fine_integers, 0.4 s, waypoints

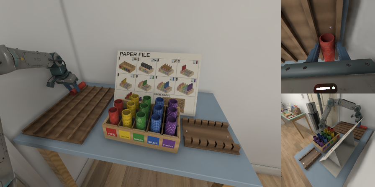R 617 279 28, 35 4 -93, -12 99 0, 44. Camera 95 -320 427, 80 26 -54, 30 -95 -1
61678,27906,2778,-1629,27720,322,4375

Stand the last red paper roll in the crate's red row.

61766,27881,2587,-1610,27706,344,2374
